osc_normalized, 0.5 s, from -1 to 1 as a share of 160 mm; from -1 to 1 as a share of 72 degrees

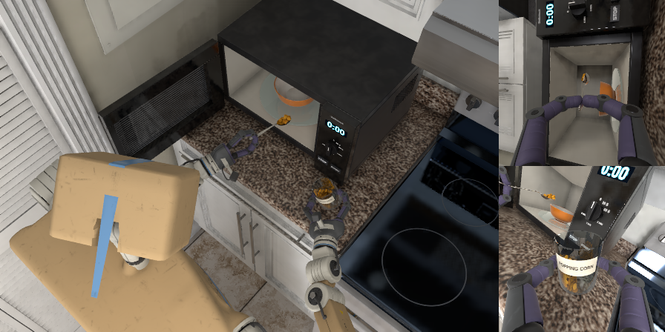R 539 -58 1016, 84 53 -11, 53 -76 38, 56, tips 0 -42 146, 0 30 146. L 548 208 1053, 92 -32 21, 20 -7 -98, 0, tips 0 8 130, 0 -6 130. Camera -84 -377 2183, 39 39 -83, 66 -75 -4

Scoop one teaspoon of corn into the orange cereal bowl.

[0.022, -0.074, -0.043, 0.161, 0.131, -0.028, 0.34, 0.000, 0.000, 0.000, 0.000, 0.000, 0.000, 0.376, 0.187, 0.017, 0.004, 0.010, 0.077, 1.00, 0.000, 0.000, 0.000, 0.000, 0.000, 0.000]
